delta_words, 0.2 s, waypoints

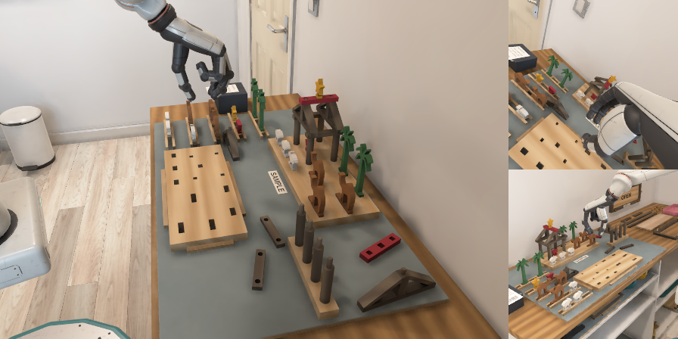R -131 374 935, 0 100 0, 92 0 38, 34, tips 22 36 176, 33 92 178, 8 92 178, -14 57 93, -30 55 85. Base. Camera 630, -1 54 84, 100 1 0

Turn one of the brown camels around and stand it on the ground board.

R left 2 down 10 away 33 cw 1 close 4t500502501i500499500m500499500r500500501l501500500
